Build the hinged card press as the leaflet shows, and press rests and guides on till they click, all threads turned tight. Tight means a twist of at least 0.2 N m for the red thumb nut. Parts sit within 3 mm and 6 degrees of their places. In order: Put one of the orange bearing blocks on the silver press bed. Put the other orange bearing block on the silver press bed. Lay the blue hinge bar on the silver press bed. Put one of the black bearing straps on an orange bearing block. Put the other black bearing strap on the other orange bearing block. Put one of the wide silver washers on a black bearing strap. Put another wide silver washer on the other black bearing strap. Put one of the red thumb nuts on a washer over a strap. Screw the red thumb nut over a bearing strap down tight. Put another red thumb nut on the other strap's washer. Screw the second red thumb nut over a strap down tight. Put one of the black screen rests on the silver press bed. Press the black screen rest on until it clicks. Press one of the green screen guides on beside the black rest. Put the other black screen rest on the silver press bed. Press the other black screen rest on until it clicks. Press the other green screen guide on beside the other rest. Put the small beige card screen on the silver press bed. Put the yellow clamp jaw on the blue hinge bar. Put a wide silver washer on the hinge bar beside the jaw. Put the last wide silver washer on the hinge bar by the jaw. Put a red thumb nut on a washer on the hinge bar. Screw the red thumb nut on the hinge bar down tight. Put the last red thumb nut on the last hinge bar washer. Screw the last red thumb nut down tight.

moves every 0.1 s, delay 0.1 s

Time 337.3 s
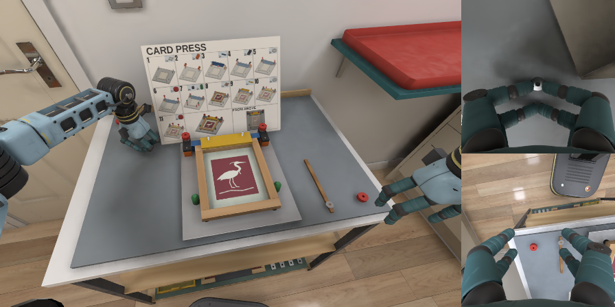C550 R588595295500600500400500497070t519457631i519543631m481543631r481457631e628551231 L427632367501600500594499465009t519512609i519487609m481493610r481506610e402565295 E505550

L500500499
Lt500496498i500506497
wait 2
L499495499
L500489497
L503479492500502500500
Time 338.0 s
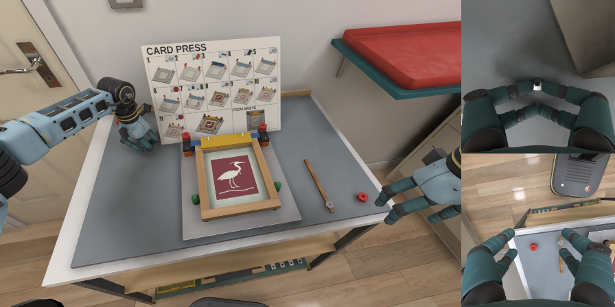C550 R588595295500600500400500497070t519457631i519543631m481543631r481457631e628551231 L427631367501600500594499465008t519511610i519486610m481493608r481506608e402565295 E505550

L509471484500504500500
L521469472500509500500
L533470463500513500500
L548474466500517500500
L559476476499519500500
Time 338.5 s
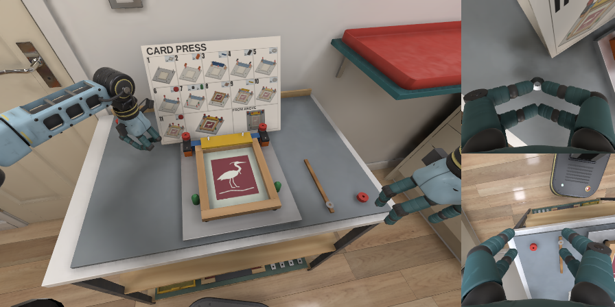C550 R588595295500600500400500497070t519457631i519543631m481543631r481457631e628551231 L436620358500600501589500454008t519511610i519486610m481493608r481506608e396561292 E505550

L567478490499520500500
L571479500499520500500
L571481506499519500500
L570482508500518499500
L563486508500516499500
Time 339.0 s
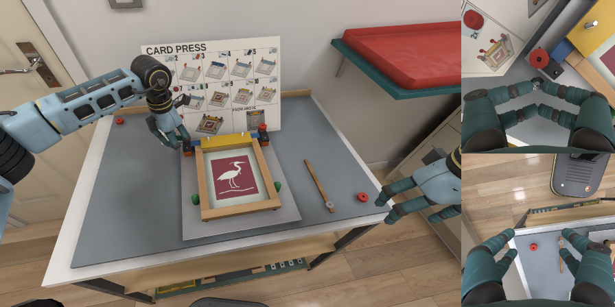C550 R588595295500600500400500497070t519457631i519543631m481543631r481457631e628551231 L460613357500600499575500434008t519511610i519486610m481493608r481506608e406560299 E505550

L554490507501514499500
L537499505
L522506503501506500500
L509508501
L503508500
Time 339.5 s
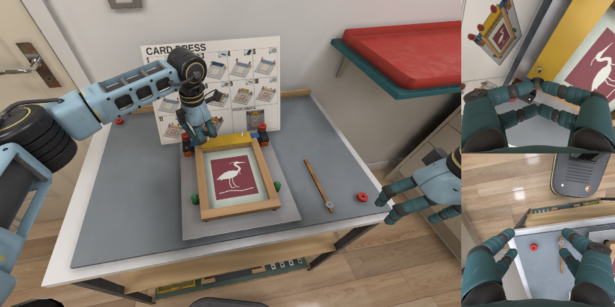C550 R588595295500600500400500497070t519457631i519543631m481543631r481457631e628551231 L477612359500600500564500423008t519511610i519486610m481493608r481506608e422560306 E505550

L500506499
L499504499500500499500
hold
L499501499
hold
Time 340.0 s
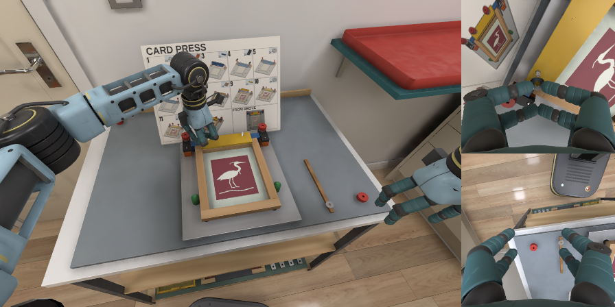C550 R588595295500600500400500497070t519457631i519543631m481543631r481457631e628551231 L478613359500600500564500423008t519511610i519486610m481493608r481506608e422560306 E505550

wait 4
L498500499
hold
hold
hold
L499499499
hold
hold
L501500500500500501500
L503500501501500502500
L505501502501500503500
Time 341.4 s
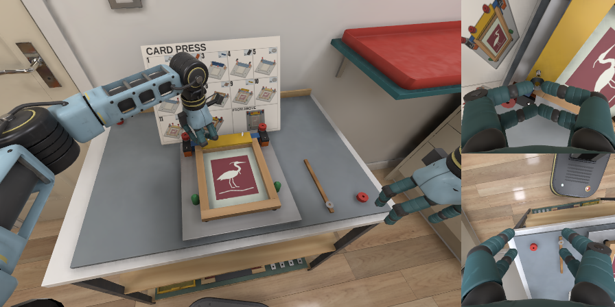C550 R588595295500600500400500497070t519457631i519543631m481543631r481457631e628551231 L477614359500600500564499423008t519511610i519486610m481493608r481506608e422560306 E505550

L505501502
L504503502501500502500
L502504501i500507496
L500507500
L499509499
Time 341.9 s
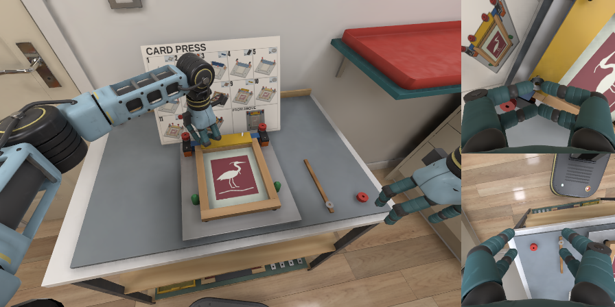C550 R588595295500600500400500497070t519457631i519543631m481543631r481457631e628551231 L479615361497600501564502423008t519511610i519486610m481493608r481506608e425560307 E505550

L499511499
L499511499
hold
hold
L499501499
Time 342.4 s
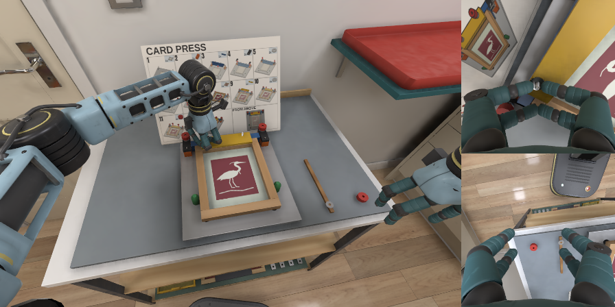C550 R588595295500600500400500497070t519457631i519543631m481543631r481457631e628551231 L479619361497600501564503423008t519511610i519487610m481493608r481506608e425562307 E505550

hold
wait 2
L499498499t500498499i500505496
L499495499t500499500i500502499m500501500r500499500
L499492499t500501500i500499500m500499500r500501500
L500488498500497500500t500503500i500496500m500497500r500503500
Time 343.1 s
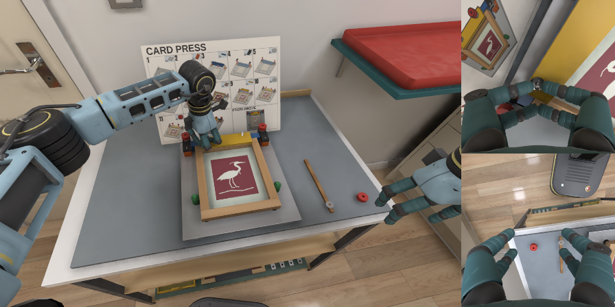C550 R588595295500600500400500497070t519457631i519543631m481543631r481457631e628551231 L479618361497600501564503423009t519512610i519487610m481493608r481507608e425562307 E505550

L503481494500486499500t500506500i500494500m500493500r500507500
L507474488501472499500t500511500i500490500m500486501r500515501
L511471482501456498500i500493500m500487501
L514471477501445498500t500505499i500496499
L515474475500439498500m500495500
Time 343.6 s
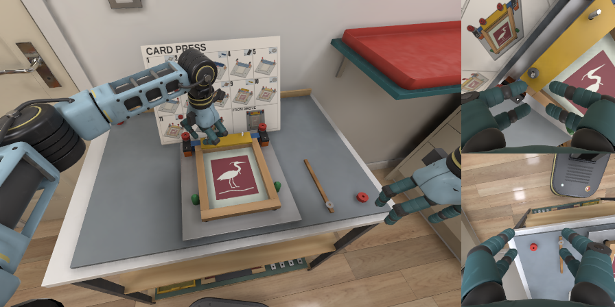C550 R588595295500600500400500497070t519457631i519543631m481543631r481457631e628551231 L482610357498600501585502447028t519522610i519478610m481480609r481520609e424559307 E505550

L515478476500439498500r500502500
L513484480499448499500
L509488484499460499500
L505493490499475499500
hold
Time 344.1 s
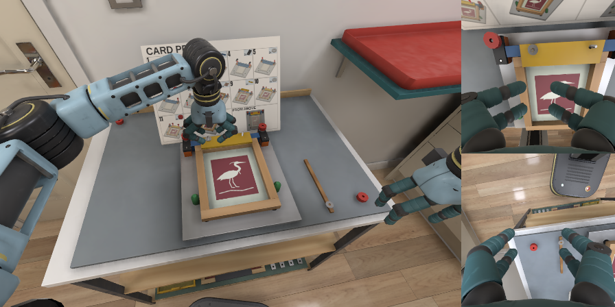C550 R588595295500600500400500497070t519457631i519543631m481543631r481457631e628551231 L487603349500600500599500515029t519523609i519477609m481477609r481523609e424558307 E505550

hold
hold
hold
hold
B500500497
B499501490
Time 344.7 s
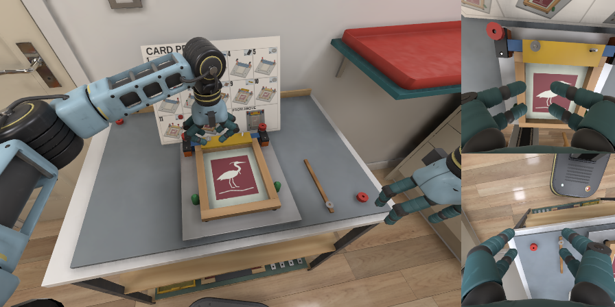C550 R588595295500600500400500497070t519457631i519543631m481543631r481457631e628551231 L488602349500600500598500522029t519523609i519477609m481477609r481523609e424558307 E505550

B498502478
B497504466
B497505455
B496506446
B495506437
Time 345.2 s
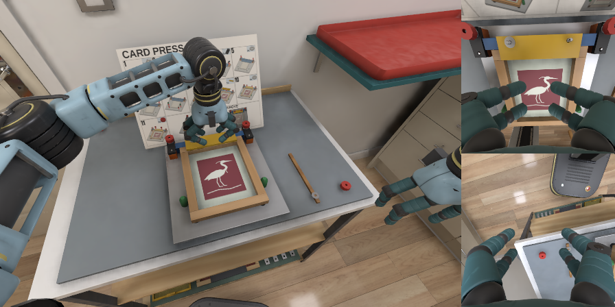C550 R588595295500600500400500497070t519457631i519543631m481543631r481457631e628551231 L488602348500600500598500522029t519523609i519477609m481477609r481523609e424558307 E505550

B495507430
B495508425
B494508422
B494508420
B494509420
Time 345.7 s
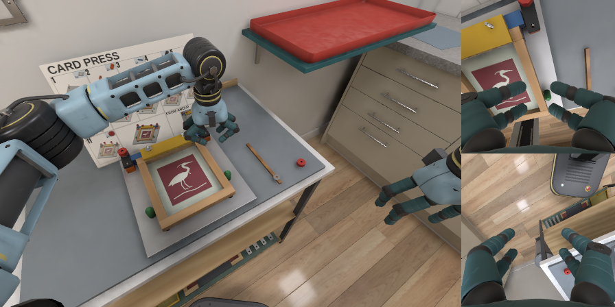C550 R588595295500600500400500497070t519457631i519543631m481543631r481457631e628551235 L488602348500600500598500522029t519523609i519477609m481477609r481523609e422558305 E505550

B494509421
B494508425
B495507430
B495506438
B496505446
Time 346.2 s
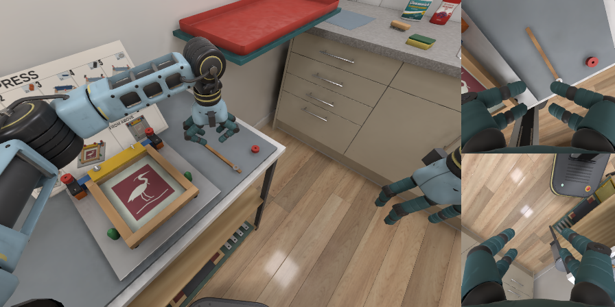C550 R588595295500600500400500497070t519457631i519543631m481543631r481457631e628551234 L488602349500600500598500522029t519523609i519477609m481477609r481523609e422558306 E505550

B497505456
B497504466
B498502478
B499501489
hold
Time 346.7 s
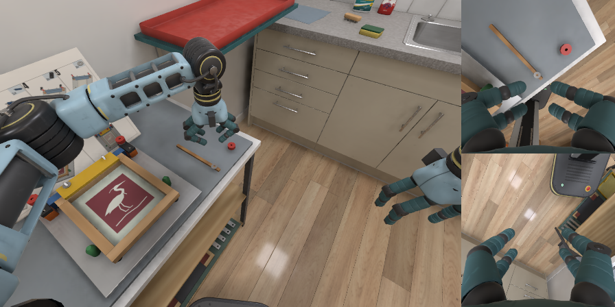C550 R588595295500600500400500497070t519457631i519543631m481543631r481457631e628551232 L488602349500600500598500522029t519523609i519477609m481477609r481523609e424558307 E505550

hold
hold
hold
hold
E506500
E526500
